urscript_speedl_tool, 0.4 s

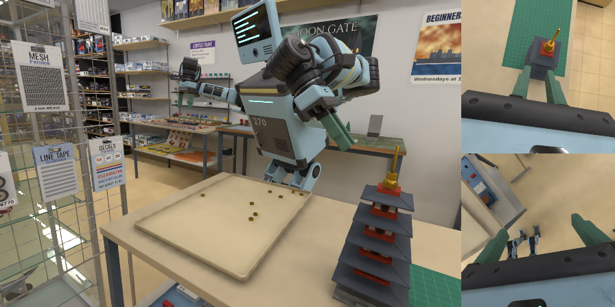R -238 72 1241, -14 98 -11, -58 0 81, 110. L 229 88 452, 52 77 -37, -58 0 -82, 27. Base. Camera 386, 1 25 97, 100 -3 0

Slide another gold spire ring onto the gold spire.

speedl(in_tool([0.000, 0.000, 0.000, 0.00, 0.00, 0.00]), a=5) # right
rq_move(0) # right
speedl(in_tool([-0.203, -0.093, -0.014, 0.00, 0.01, -0.02]), a=5) # left
rq_move(193) # left
set_base([0.000, 0.000, 0.000])
